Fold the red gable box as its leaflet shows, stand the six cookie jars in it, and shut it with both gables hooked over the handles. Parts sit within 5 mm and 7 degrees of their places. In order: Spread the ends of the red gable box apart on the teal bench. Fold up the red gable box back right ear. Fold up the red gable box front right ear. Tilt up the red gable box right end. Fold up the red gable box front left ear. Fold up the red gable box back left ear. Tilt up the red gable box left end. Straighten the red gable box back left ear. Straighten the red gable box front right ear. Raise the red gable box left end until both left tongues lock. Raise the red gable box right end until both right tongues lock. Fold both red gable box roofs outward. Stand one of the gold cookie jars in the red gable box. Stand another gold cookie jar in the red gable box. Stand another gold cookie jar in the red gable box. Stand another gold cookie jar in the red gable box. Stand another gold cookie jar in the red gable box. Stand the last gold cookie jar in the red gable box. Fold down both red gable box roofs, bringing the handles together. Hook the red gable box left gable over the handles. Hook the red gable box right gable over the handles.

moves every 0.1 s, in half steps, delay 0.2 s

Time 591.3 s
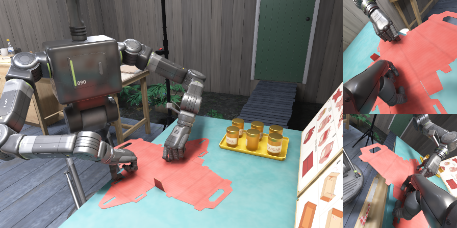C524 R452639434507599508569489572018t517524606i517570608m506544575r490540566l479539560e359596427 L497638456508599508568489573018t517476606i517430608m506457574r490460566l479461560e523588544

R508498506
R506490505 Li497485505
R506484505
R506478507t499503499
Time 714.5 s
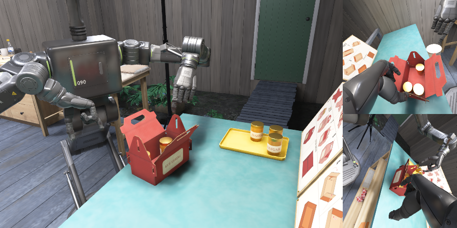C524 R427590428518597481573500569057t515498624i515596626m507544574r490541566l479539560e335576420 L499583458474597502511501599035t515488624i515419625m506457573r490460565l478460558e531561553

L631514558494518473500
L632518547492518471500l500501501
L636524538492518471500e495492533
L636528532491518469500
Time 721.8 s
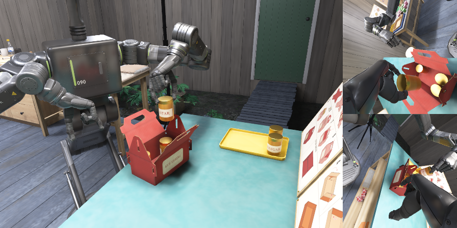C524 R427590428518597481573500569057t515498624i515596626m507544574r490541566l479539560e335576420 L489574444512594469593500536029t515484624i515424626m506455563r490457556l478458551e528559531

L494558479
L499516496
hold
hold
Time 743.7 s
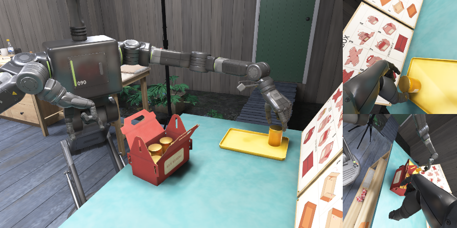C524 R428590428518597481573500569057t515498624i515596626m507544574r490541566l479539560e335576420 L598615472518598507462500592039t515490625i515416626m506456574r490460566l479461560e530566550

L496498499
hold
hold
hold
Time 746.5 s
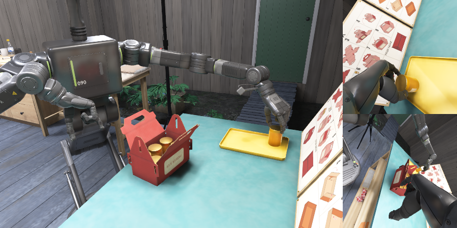C524 R428590428518597481573500569057t515498624i515596626m507544574r490541566l479539560e335576420 L598618472518598507462500592029t515484624i515424626m506456566r490460559l479460554e530568550

L492390502
L473364501500502500500m500499499r499499499l500499499
L442366502500506500500
L409388501500508500500
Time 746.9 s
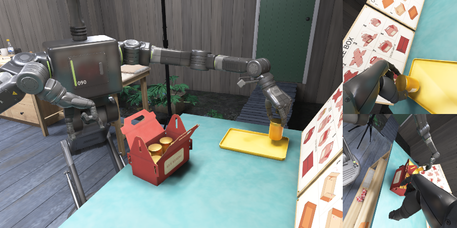C524 R428590428518597481573500569057t515498624i515596626m507544574r490541566l479539560e335576420 L597608472518598507462500592029t515484624i515424626m506456564r490459557l479459552e531563551

L382410503500510500500t500486498r500499499
L364430504501512502500
L356446504501514502500e497482549
L351454503501514502500
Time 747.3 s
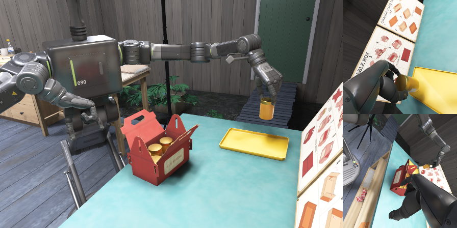C524 R427590428518597481573500569057t515498624i515596626m507544574r490541566l479539560e335576420 L583586472519598506466501594029t515484624i515424626m506455563r490458556l478459551e532556559

L351460501501512502500
L348462498501512502500
L346466494501514502500
L347468488501516502500
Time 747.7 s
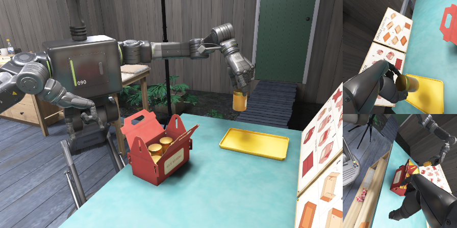C524 R428590428518597481573500569057t515498624i515596626m507544574r490541566l479539560e335576420 L560578473519598505473500596029t515484624i515424626m506455563r490458556l478459551e531554567

L348470479501516502500e504486457
L351474466501514502500
L353480451501514502500
L365490435501514502500
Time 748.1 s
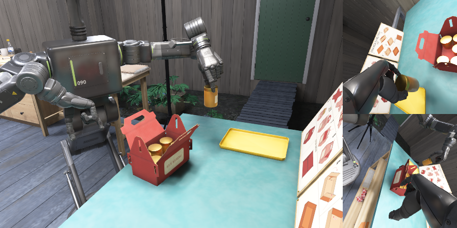C524 R427590428518597481573500569057t515498624i515596626m507544574r490541566l479539560e335576420 L528571470519598503483500599029t515484624i515424626m506455563r490458556l478459551e531552564

L378500414500516500500
L393520404500516500500e478500373
L409546399501516502500e474512389
L434578415501514502500
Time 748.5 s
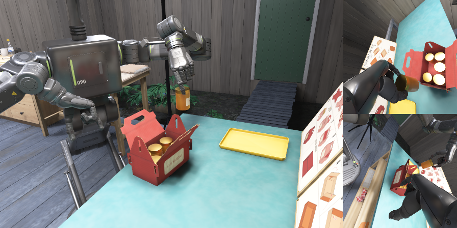C524 R427590428518597481573500569057t515498624i515596626m507544574r490541566l479539560e335576420 L505569461519598502491500600029t515484624i515424626m506455563r490458556l478459551e531551543

L465612435498514501500
L489606462498510501500
L500564485
hold
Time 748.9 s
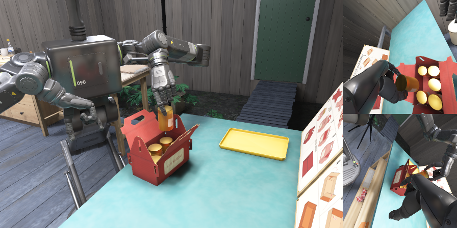C524 R427590428518597481573500569057t515498624i515596626m507544574r490541566l479539560e335576420 L490580442519598501501499600029t515484624i515424626m506455563r490458556l478459551e527556526

hold
hold
hold
hold
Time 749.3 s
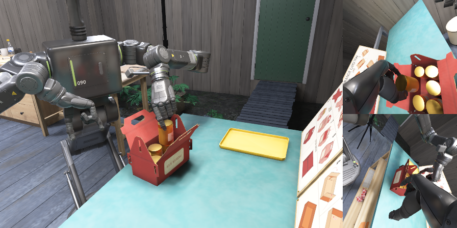C524 R427590428518597481573500569057t515498624i515596626m507544574r490541566l479539560e335576420 L489591439519598499504500600029t515484624i515424626m506455563r490458556l478459551e526560526

L502498501499500498500
L505498503
hold
hold
L499498502
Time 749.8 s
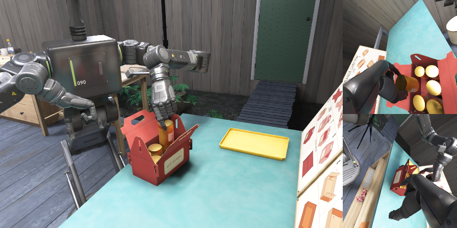C524 R427590428518597481573500569057t515498624i515596626m507544574r490541566l479539560e335576420 L489591439519598499504500600029t515484624i515424626m506455563r490458556l478459551e526560526

hold
L499504502
L499528502
L499554502
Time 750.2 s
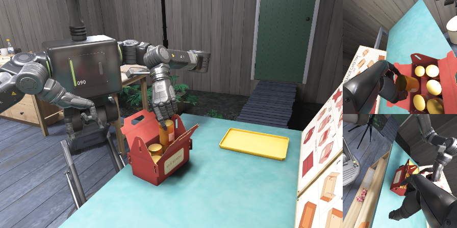C524 R427590428518597481573500569057t515498624i515596626m507544574r490541566l479539560e335576420 L490591439519598499504500600029t515484624i515424626m506455563r490458556l478459551e526560526

L499562502
L499548502
L499524502
hold
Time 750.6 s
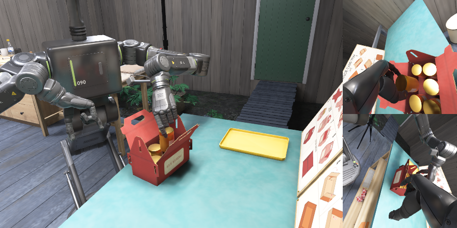C524 R427590428518597481573500569057t515498624i515596626m507544574r490541566l479539560e335576420 L490599439519598499504500600029t515484624i515424626m506455563r490458556l478459551e526565527

hold
hold
L500498500
L500502500
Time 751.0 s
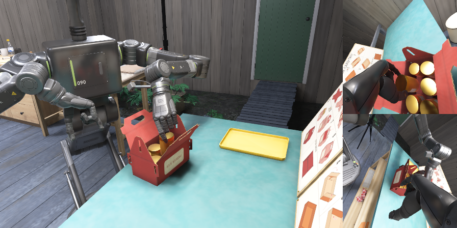C524 R427590428518597481573500569057t515498624i515596626m507544574r490541566l479539560e335576420 L489603439519598499504500600029t515484624i515424626m506455563r490458556l478459551e526566528

L499522502500502500500
L499546502e500516508
L499556504
L499550502
L499540502500498500500
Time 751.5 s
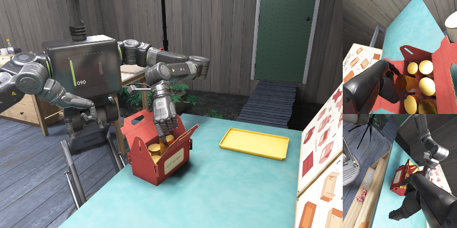C524 R427590428518597481573500569057t515498624i515596626m507544574r490541566l479539560e335576420 L489607439519598499505500600029t515484624i515424626m506455563r490458556l478459551e526568529

L499534502500494500500
L498524501498494501500
L499518502498494501500
L501512502
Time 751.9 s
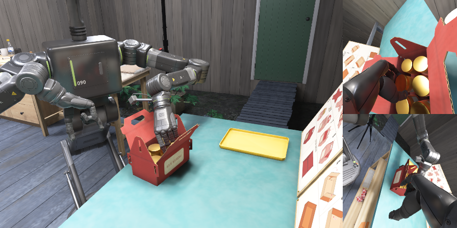C524 R427590428518597481573500569057t515498624i515596626m507544574r490541566l479539560e335576420 L489615439519598500504500600029t515484624i515424626m506455563r490458556l478459551e525572529

L501508502
hold
hold
L499500502
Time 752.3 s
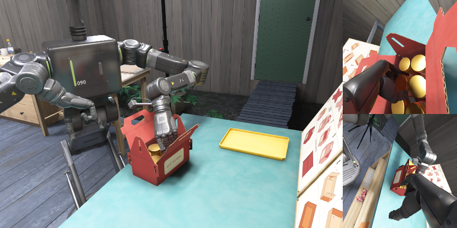C524 R427590428518597481573500569057t515498624i515596626m507544574r490541566l479539560e335576420 L489619439519598499501500600029t515484624i515424626m506455563r490458556l478459551e525574530

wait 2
Rt500497500i500503500 Lt501493499i501507499
Lt501500500i501500500
Rt500498500 Lt500501500i500499500
L501498502t500502500i500499500
